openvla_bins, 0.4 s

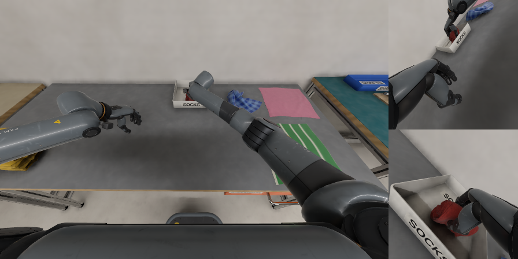R -5 -208 806, -3 50 87, -27 -84 47, 16, tips 16 30 123, 25 61 124, 6 64 124, -14 59 121. L -275 -15 579, 0 61 79, -45 71 -54, 36, tips 17 -21 123, 26 -73 125, 6 -73 125, -15 -73 121. Base. Head 0 52. Camera 1341, 0 -62 -79

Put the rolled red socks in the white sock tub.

128 130 132 120 130 126 4 128 128 128 128 128 128 128 128 128 128 128 128 128 128 128 128 128 128 97 128 128 128 128 128 128 128 128 128 128 128 128 128 128 128 128 128
